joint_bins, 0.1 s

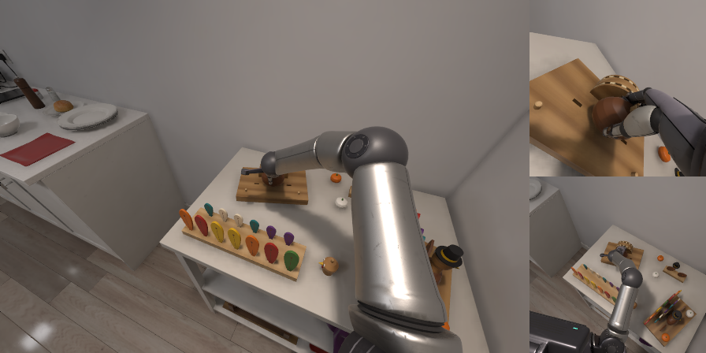R joints 123 31 20 84 74 35 -81, 630 -288 926, 10 -1 -99, 83 -55 9, 45, tips 9 25 107, 19 80 106, 4 84 105, -10 83 102. Torso joints 779. Base. Head -24 43. Camera 127 -36 1458, 67 -30 -68, -41 -91 0

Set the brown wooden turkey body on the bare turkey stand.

128 128 128 128 128 128 128 94 128 128 128 128 128 128 128 128 128 128 128 128 128 128 128 128 128 128
